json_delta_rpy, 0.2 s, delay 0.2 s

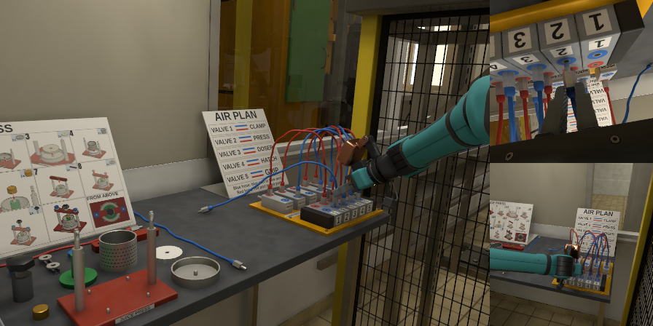R 521 -449 91, 80 -11 -59, 12 99 -2, 11. Base. Camera 70 540 402, 60 -76 -22, -78 -63 4

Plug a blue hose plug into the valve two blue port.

{"arm": {"position": {"x": -0.1, "y": 0.5, "z": -1.0}, "grip": 0.00}}
